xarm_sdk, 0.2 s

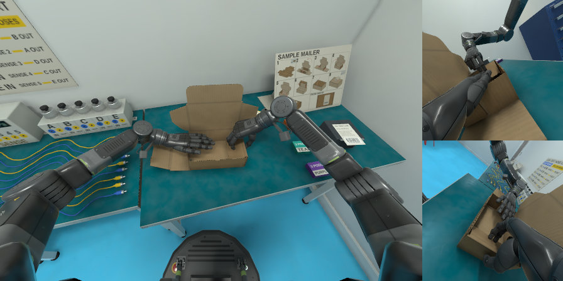R 483 -116 59, 0 7 -100, -4 100 7, 35, tips 15 20 124, 23 70 125, 6 70 124, -10 41 63, -22 39 57. L 464 76 9, -13 -47 -87, -8 88 -46, 29, tips 51 -105 75, 27 -144 97, 4 -154 102, -18 -145 98, -41 -123 84. Base. Head 0 47. Camera 116 0 569, 61 0 -79, 0 -100 0
right.set_servo_cartesian([482.6, -115.7, 59.4, 175.7, 0.1, -177.7])
right.set_gripper_position(312)
right.move_thumb(15.0, 19.8, 124.1)
right.move_index(23.4, 69.8, 125.1)
right.move_middle(6.3, 70.1, 123.9)
right.move_ring(-9.8, 40.9, 63.0)
right.move_little(-21.5, 39.4, 57.0)
left.set_servo_cartesian([463.8, 76.3, 9.4, -152.2, -8.8, -179.5])
left.set_gripper_position(255)
left.move_thumb(51.3, -104.8, 74.6)
left.move_index(26.9, -143.6, 97.2)
left.move_middle(4.2, -153.6, 101.6)
left.move_ring(-17.7, -144.7, 97.6)
left.move_little(-40.6, -123.4, 84.5)
base.move(0.0, 0.0, 0.0)
head.move(0.0, 47.0)

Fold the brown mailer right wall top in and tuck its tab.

right.set_servo_cartesian([482.5, -116.3, 58.0, 175.8, 0.1, -177.7])
right.set_gripper_position(309)
right.move_thumb(14.9, 19.9, 124.1)
right.move_index(23.5, 69.8, 125.1)
right.move_middle(6.3, 69.5, 125.0)
right.move_ring(-9.9, 40.2, 63.7)
right.move_little(-21.0, 39.3, 57.6)
left.set_servo_cartesian([460.9, 76.0, 2.8, -152.5, -8.7, -179.5])
left.set_gripper_position(266)
left.move_thumb(54.0, -103.5, 74.7)
left.move_index(26.9, -143.6, 96.7)
left.move_middle(4.3, -153.0, 102.3)
left.move_ring(-17.6, -145.0, 97.2)
left.move_little(-39.6, -122.9, 84.7)
base.move(-0.1, -0.1, 0.0)
